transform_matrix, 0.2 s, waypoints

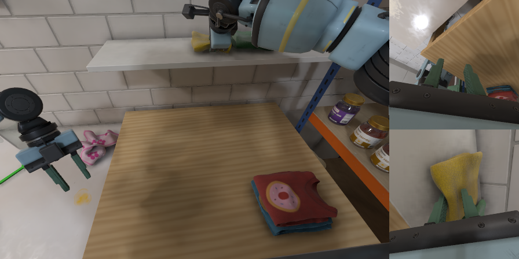R 729 -126 1207, 75 -1 -66, 66 -1 75, 28. L 404 275 990, -38 -28 -88, 60 -80 -1, 41. Base. Head -6 45. Camera 152 -8 1393, 71 -7 -70, -10 -99 0
right matrix: 0.009 0.656 0.754 0.729 1.000 -0.006 -0.007 -0.126 0.000 0.754 -0.656 1.207; gripper: 0.028
left matrix: 0.702 0.603 -0.378 0.404 0.534 -0.797 -0.281 0.275 -0.471 -0.005 -0.882 0.990; gripper: 0.041
base: 0.000 0.000 0.000
head: -0.101 0.779

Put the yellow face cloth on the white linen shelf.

right matrix: 0.009 0.658 0.753 0.730 1.000 -0.005 -0.007 -0.126 -0.001 0.753 -0.658 1.210
left matrix: 0.702 0.603 -0.378 0.404 0.534 -0.797 -0.281 0.276 -0.471 -0.005 -0.882 0.990
